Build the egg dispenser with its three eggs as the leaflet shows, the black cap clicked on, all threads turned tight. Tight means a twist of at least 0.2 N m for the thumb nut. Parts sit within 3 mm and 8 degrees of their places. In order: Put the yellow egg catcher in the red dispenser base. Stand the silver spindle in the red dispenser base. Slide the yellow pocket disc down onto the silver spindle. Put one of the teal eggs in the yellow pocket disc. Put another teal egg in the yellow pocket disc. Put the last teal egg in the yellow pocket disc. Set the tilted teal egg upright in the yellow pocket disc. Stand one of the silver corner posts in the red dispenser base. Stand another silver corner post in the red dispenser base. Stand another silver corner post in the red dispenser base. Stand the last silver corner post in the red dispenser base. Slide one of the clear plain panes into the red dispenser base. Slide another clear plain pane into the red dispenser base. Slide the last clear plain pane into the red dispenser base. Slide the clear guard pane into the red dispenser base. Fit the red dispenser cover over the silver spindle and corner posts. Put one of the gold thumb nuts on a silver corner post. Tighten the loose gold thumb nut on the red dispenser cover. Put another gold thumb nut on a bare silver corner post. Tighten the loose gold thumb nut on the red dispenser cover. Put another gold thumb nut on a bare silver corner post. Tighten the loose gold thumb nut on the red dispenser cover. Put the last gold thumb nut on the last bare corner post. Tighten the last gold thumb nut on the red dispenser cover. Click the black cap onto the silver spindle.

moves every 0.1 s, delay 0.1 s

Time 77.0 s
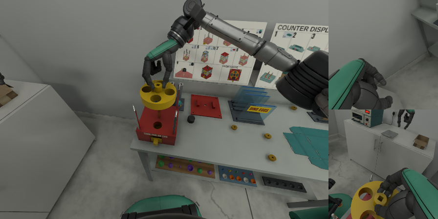C549 R494561329502590456400498492019t515529624i523564626m505563626r490543556l478542551e580534301 L379549313500600500487500401013t515473624i515433626m506457574r490460566l479461560e374520208 E494541

R500532500e502514498
R500523500e502509498
R500516500
R500511500
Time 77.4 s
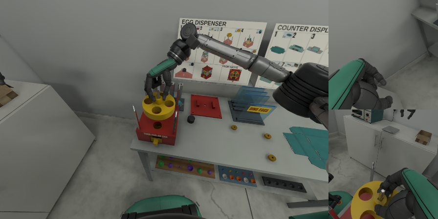C549 R494575329502590456400498492019t515529624i523564626m505563626r490543556l478542551e581540300 L379549313500600500487500401013t515473624i515433626m506457574r490460566l479461560e374520208 E494541

R500509500
R500504500
hold
hold
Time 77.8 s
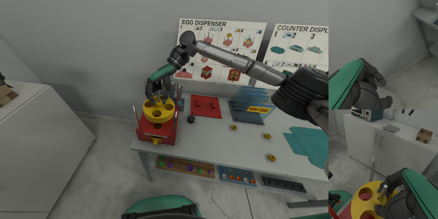C548 R494578329501590456400498492019t515529624i523564626m505563626r490543556l478542551e581541300 L379549313500600500487500401013t515473624i515433626m506457574r490460566l479461560e374521208 E494541

Rt504525490i498485494m500486493
hold
R501504500
R500511500
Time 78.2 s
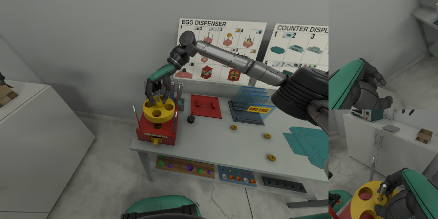C548 R494579329501590457400498492019t515529624i523563625m506562625r490543556l478542551e581541300 L379549313500600500487500401013t515473624i515433626m506457574r490460566l479461560e374521208 E494541

R500517500
R500520500
R500519500
R500518499
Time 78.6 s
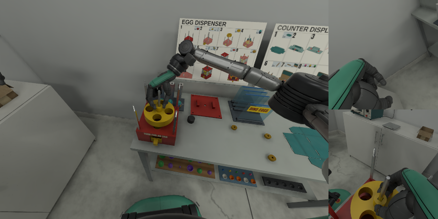C549 R494586329502590456400498492019t515529624i523563625m506562625r490543556l478542551e580544300 L379549313500600500487500401013t515473624i515433626m506457574r490460566l479461560e374521208 E494541

R500512499
hold
R501500500
hold
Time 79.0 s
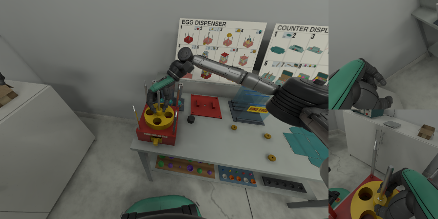C548 R494590328502590457400498492019t515529624i523563625m506562625r490543556l478542551e580547299 L379549313500600500487500401013t515473624i515433626m506457574r490460566l479461560e374521208 E494541

hold
R500500500t502517495i499490497m500491496
Rt500504499i500498499m500498499
Rt500499500i500501500m500501500
Rt500499500i500501500m500502500
Rt500498500i500502500m500502500
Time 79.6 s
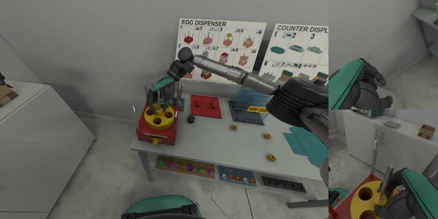C548 R495591329502590457400498492022t515527624i524565625m506564625r490543556l478542551e580547299 L379549313500600500487500401013t515473624i515433626m506457574r490460566l479461560e374521208 E494541

Rt500498500i500502500m500503500
Rt500494500i500507500m500508500r500499502l500499501
Rt500489500i500512500m500513500r500500504l500500503
Rt500491500i500510500r500499504l500499503
Rl501498506
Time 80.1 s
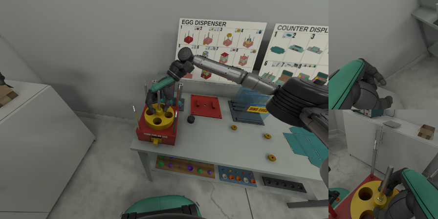C548 R495591328502590457400498492031t515523624i524570625m506569625r490542557l478541552e580547299 L379549313500600500487500401013t515473624i515433626m506457574r490460566l479461560e374521208 E494541

Rr500497504
Rr500498504l500500503
Rr500499505l500500502
Rr500500502
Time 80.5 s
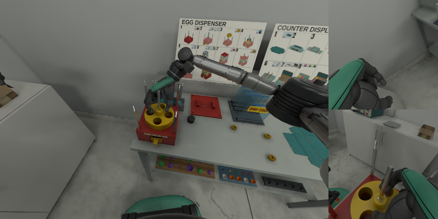C548 R495591328502590457400498492047t515516624i524578625m506578625r490540563l478540558e580547299 L379549313500600500487500401013t515473624i515433626m506457574r490460566l479461560e374521208 E494541

Rr500500502
hold
hold
R500492500
R500483500
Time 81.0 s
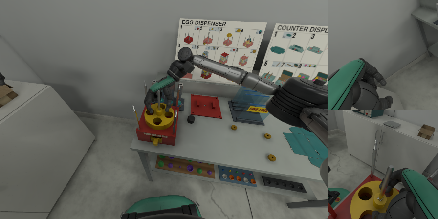C548 R495590328502590457400498492047t515516624i524578625m506578625r490540566l478539559e580547299 L379549313500600500487500401013t515473624i515433626m506457574r490460566l479461560e374521208 E494541

R500473500e501486502
R500466499e501483503
R500460499e500482503
R500458500e498483503
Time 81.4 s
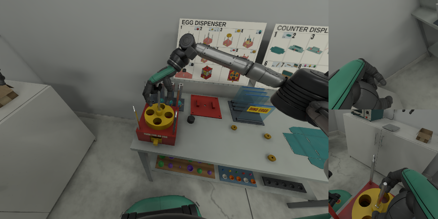C548 R494580329501590457400498492047t515516624i524578625m506578625r490540566l478539559e581542300 L379549313500600500487500401013t515473624i515433626m506457574r490460566l479461560e374521208 E494541

R500459500e497483503
R499465500e496486503
R500475500e497490502
R500483499e498493501
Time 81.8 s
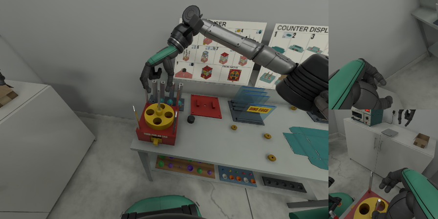C549 R494562329501590457400498492047t515516624i524578625m506578625r490540566l478539559e580535301 L379549313500600500487500401013t515473624i515433626m506457574r490460566l479461560e374520208 E494541

R500491499
R500497500
hold
hold
hold
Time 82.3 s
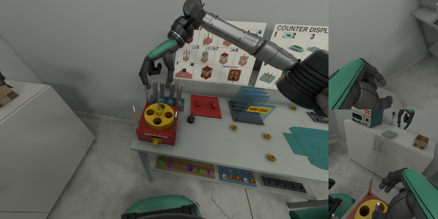C548 R494559329501590457400498492047t515516624i524578625m506578625r490540566l478539559e579533301 L379549313500600500487500401013t515473624i515433626m506457574r490460566l479461560e374521208 E494541

Rt500497501i499504501m500496498
Rt500489502i497513502m499480487
Rt500480501i495519501m499471472
Rt500477498i494522497m500472459
Rt500483497i494514496m501486465
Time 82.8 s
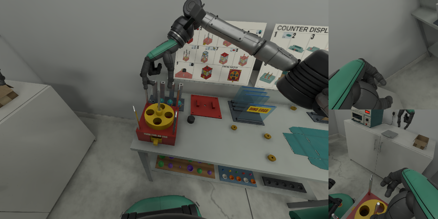C548 R494559329501590457400498492055t515504626i521591627m505558611r490540566l478539559e579533301 L379549313500600500487500401013t515473624i515433626m506457574r490460566l479461560e374521208 E494541

Ri498507498
Ri498505498m501498493
Rm500500497
R500501501501499500500t500502501i499497501
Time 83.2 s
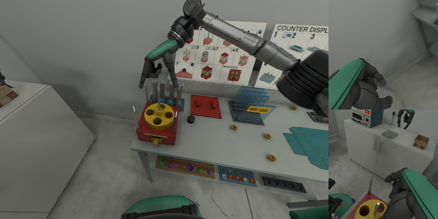C548 R494559329501590457400498492071t515488623i516604624m506543577r490540566l478539559e579533301 L379549313500600500487500401013t515473624i515433626m506457574r490460566l479461560e374521208 E494541

R501506505503497501500t500508502i499491502
R501513512506494502500t500511501i500485501
R501521520511491504500t500513501i500487501
R501528526515489505500i500490500
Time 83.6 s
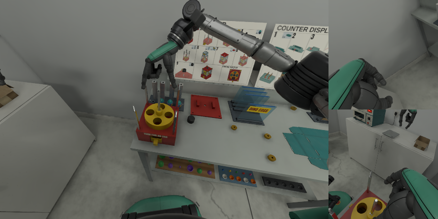C548 R494562332502592461401497487061t515494624i515595626m506544575r490540566l478539559e578534302 L379549313500600500487500401013t515473624i515433626m506457574r490460566l479461560e374521208 E494541

R502533530517487505500i500489500
R503536532519486506500t500503498i500490499e489508503
R503537533520485506500t500508499i500491499
R503537534520485506500t500510500i500495500
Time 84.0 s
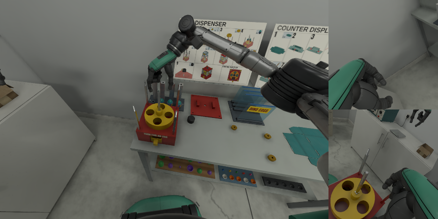C548 R495576344499599483405494468044t515504625i515581625m506544575r490540566l478539559e573538303 L379549313500600500487500401013t515473624i515433626m506457574r490460566l479461560e374521208 E494541

R503537534520485506500t500511500
R503537533519486506500t500505500i500493500m500500499r500500499l501500500
R503535527516488505500t500499500i500499500r500501500l501500501
R502532520512491503500t500502500
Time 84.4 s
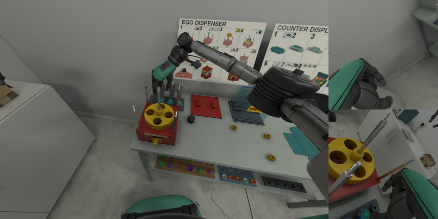C548 R496592360491599510415497447029t515515624i515575625m506544574r490540566l478539559e566544303 L379549313500600500487500401013t515473624i515433626m506457574r490460566l479461560e374521208 E494541

R501526511507495502500t500503500
R500519504m500500501
R500510500
hold
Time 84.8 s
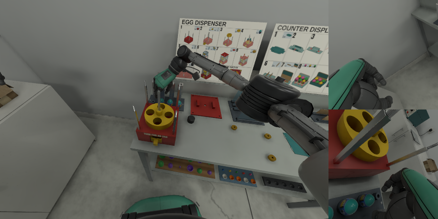C549 R496604365486597519420500439028t515517624i515575625m506544574r490541566l479539560e562548303 L379549313500600500487500401013t515473624i515433626m506457574r490460566l479461560e374520208 E494541

hold
hold
R501505499501501500500
R502511498
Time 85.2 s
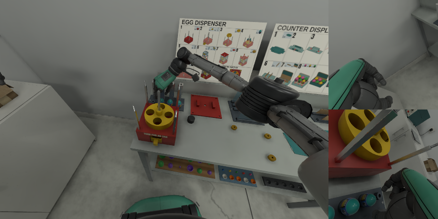C548 R496605365486597520420501440027t515517624i515575625m506544575r490541566l479539560e562549303 L379549313500600500487500401013t515473624i515433626m506457574r490460566l479461560e374521208 E494541

R502515497e503503499
R501515498e500504499
R501513500e498504499
R500511500
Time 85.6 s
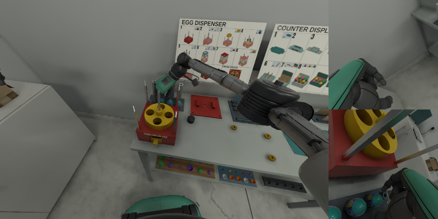C548 R497610365486597521420501440027t515517624i515575625m506544575r490541566l479539560e563551302 L379549313500600500487500401013t515473624i515433626m506457574r490460566l479461560e374521208 E494541

R500506500
hold
hold
Rt500503500i500498500
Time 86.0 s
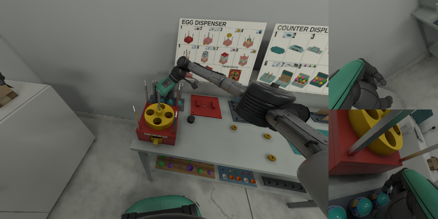C548 R497613365486597521420501440027t515518624i515575625m506544575r490541566l479539560e562552302 L379549313500600500487500401013t515473624i515433626m506457574r490460566l479461560e374521208 E494541

Rt500505500i500495500
Rt500505500
Rt500505500i500495500
Rt500504500i500495500
Rt500504500i500495500
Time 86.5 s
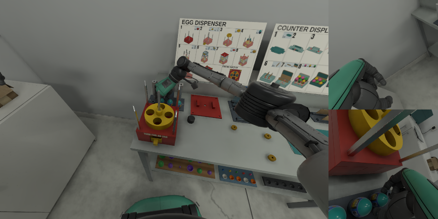C548 R497613365486597521420501440019t515523625i515570625m506544575r490541566l479539560e562552302 L379549313500600500487500401013t515473624i515433626m506457574r490460566l479461560e374521208 E494541

Rt500505500i500495500
Rt500505500i499500500
Rt500503499i500496499m500500499r500500499l500500499
Rt500507498i501491498m500500497r500500497l500500497
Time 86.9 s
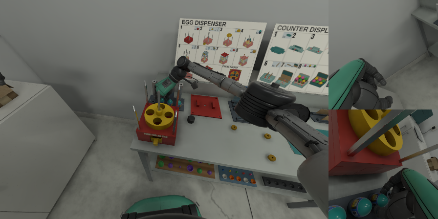C548 R497613365486597521420501440015t515527625i515569626m506544575r490541566l479539560e562552302 L379549313500600500487500401013t515473624i515433626m506457574r490460566l479461560e374521208 E494541

Ri501489498
Rt500509498i501490498m500500497r500500497l501500497
Rt501509498m500500497r500500497l501501498
R500500500m500500497l501501498
Rm500500497r500500497l500500498
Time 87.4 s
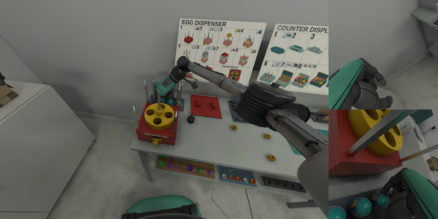C548 R497613365486597521420501440014t515527624i515566626m506544570r490540562l479540556e562552302 L379549313500600500487500401013t515473624i515433626m506457574r490460566l479461560e374521208 E494541

R500498500
R500491500m500500497r500500497l500500498
R500483500500501499500
R500477499500502499500m500500497r500501497l500501498
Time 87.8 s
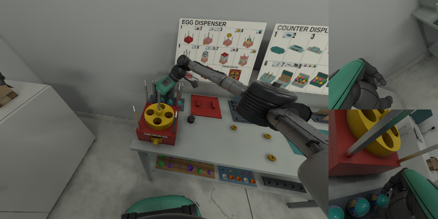C549 R497611365486597521420501440014t515527624i515566626m506544567r490540559l479540553e563551302 L379549313500600500487500401013t515473624i515433626m506457574r490460566l479461560e374521208 E494541

R500473499500503499500
R500467498502510499500m500501497l500501498
R500462496503517498500
R501455494504524496500r499501499e534477496
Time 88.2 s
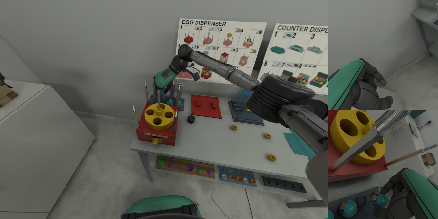C549 R497599364491597524414504450014t515527624i515566626m506545563r490541557l478541551e568547302 L379549313500600500487500401013t515473624i515433626m506457574r490460566l479461560e374521208 E494541

R500450493504528496500e530470495
R499447492505531496500
R498446492505531496500
R495450489503532497500
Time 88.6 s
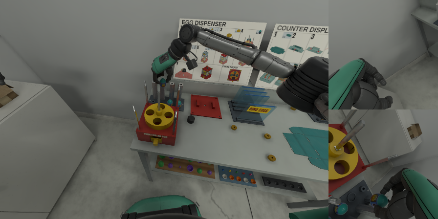C548 R497577362508595531401512489014t515527624i515566626m506545563r490542556l478542551e581536301 L379549313500600500487500401013t515473624i515433626m506457574r490460566l479461560e374521208 E494541

R491454486502533499500
R483464477500533502500
R476474469499532505500e490475501
R471487463498530508500e489484502
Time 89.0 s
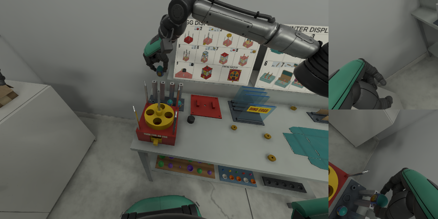C548 R493560354522594526407512535014t515527624i515566626m506545563r490542556l478542551e581524300 L379549313500600500487500401013t515473624i515433626m506457574r490460566l479461560e374521208 E494541

R470497461497528510500e487490503
R477511464498529508500
R486521469500532505500
R495531475501533502500
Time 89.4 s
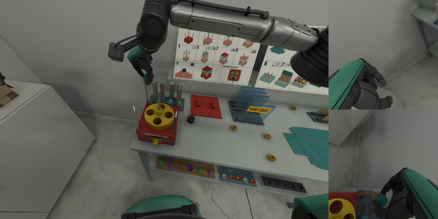C548 R482560338519597515429503571014t515527624i515566626m506545563r490542556l478542551e576519301 L379549313500600500487500401013t515473624i515433626m506457574r490460566l479461560e374521208 E494541

R502536481501533500500
R505536486501529498500
R505532490501523498500
R503527494501515498500
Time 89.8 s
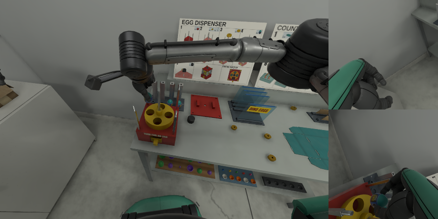C548 R483575330525597507466501594014t515527624i515566626m506545563r490542556l478542551e567522304 L379549313500600500487500401013t515473624i515433626m506457574r490460566l479461560e374521208 E494541

R502522497500507499500e492507502
R501518499500502500500e496505501
R501515500e498504500
R500509500500500500500e499503500
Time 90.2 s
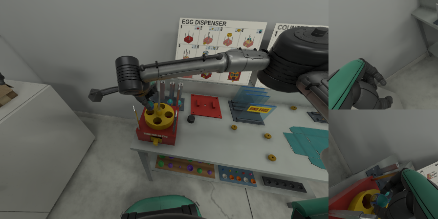C549 R484584329526596505476501597014t515527624i515566626m506545563r490542556l478542551e563525305 L379549313500600500487500401013t515473624i515433626m506457574r490460566l479461560e374521208 E494541

hold
Rt500509498r500501500
hold
hold
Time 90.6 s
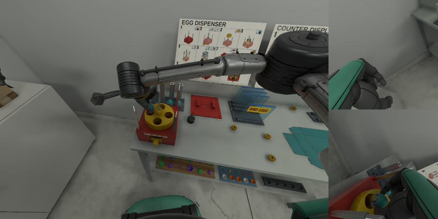C548 R484586329526596505476501597014t515527624i515566626m506545563r490542556l478542551e563526305 L379550313500600500487500401013t515473624i515433626m506457574r490460566l479461560e374521208 E494541

hold
R500506499500500499500
R500512499
R499514499
